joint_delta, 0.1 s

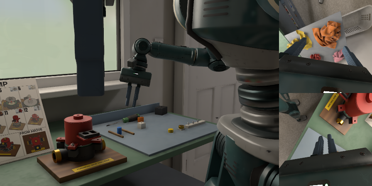R joints -45 42 43 129 69 -87 101, 245 -412 185, 21 21 -95, 97 -17 18, 14. L joints 102 72 -90 127 100 -97 56, 345 282 365, 0 0 -100, 0 100 0, 110. Torso joints 493. Base. Camera 333 563 393, -12 -98 -17, -99 12 0

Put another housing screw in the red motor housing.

R446392584497480506319500 B500500500
